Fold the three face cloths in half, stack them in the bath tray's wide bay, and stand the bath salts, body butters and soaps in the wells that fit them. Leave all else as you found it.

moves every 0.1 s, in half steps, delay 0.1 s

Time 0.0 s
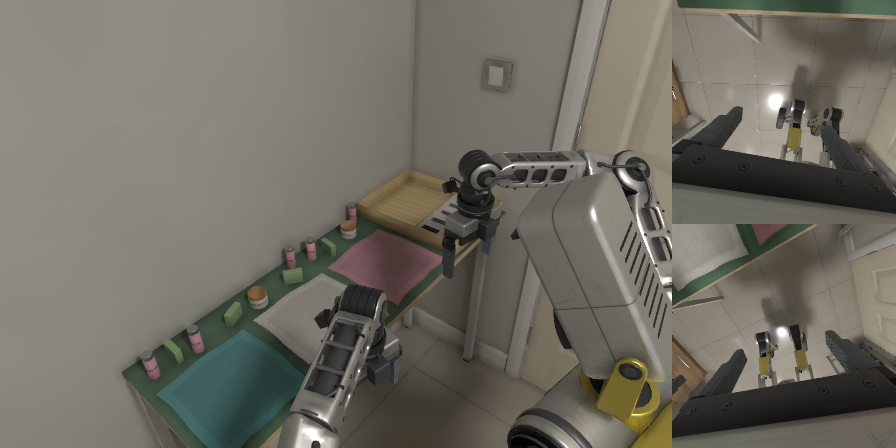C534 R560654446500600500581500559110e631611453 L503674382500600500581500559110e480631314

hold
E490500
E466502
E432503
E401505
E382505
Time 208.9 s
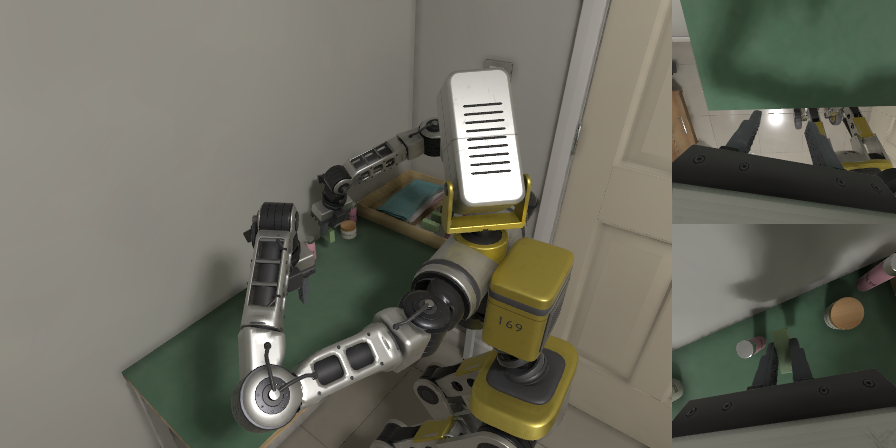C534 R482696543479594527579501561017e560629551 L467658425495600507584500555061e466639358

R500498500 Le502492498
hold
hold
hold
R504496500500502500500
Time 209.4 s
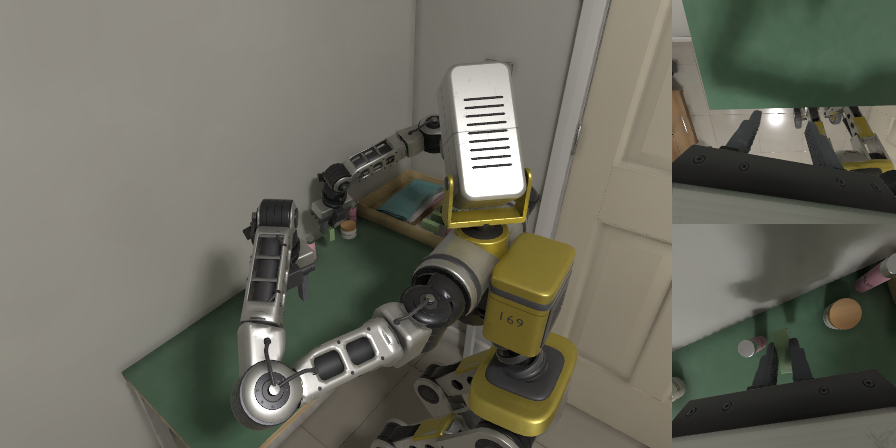C534 R482695543479594527579501561017e560626551 L467658425495600507584500555061e467636357

R510494501500504500500
R520490499500510500500
R530488500500516500500
R540482502500522500500
R550480503500528500500
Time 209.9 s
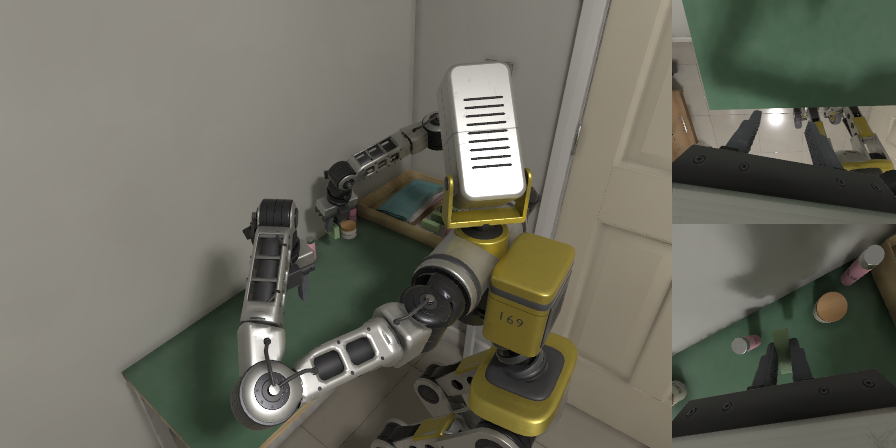C534 R487693543481594529584501554017e563625552 L467658425495600507584500555061e467636357

R554480503500532498500
R556482505500534498500
R556486509500534500500
R554490511500534500500
R551492513500534500500
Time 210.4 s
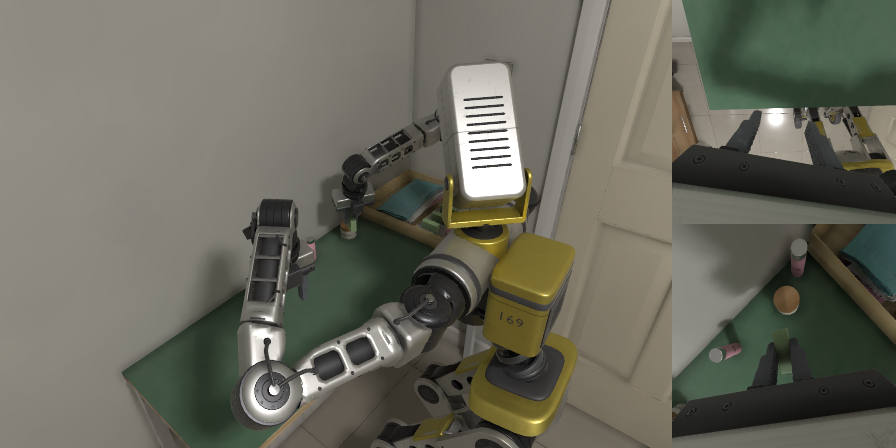C534 R502688544490594533597501526017e571621554 L467658425495600507584500555061e467636357

R549494515500536498500
R547494515500536498500
R547492513500534500500
R547494515500534500500e528490503
R545494516500534500500
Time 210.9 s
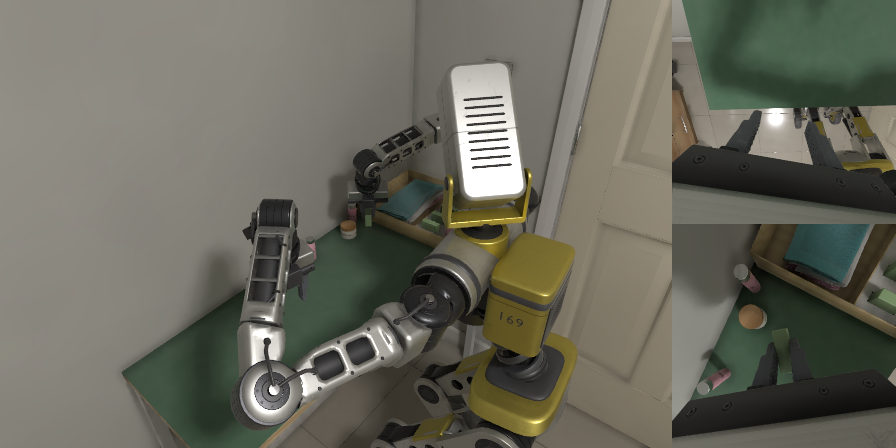C534 R515686548502594534600501493017e579620556 L467658425495600507584500555061e467636357

R545494516500534500500
R545496516500534500500
R543496516500534500500
R543496516500534498500
R543498516500534498500
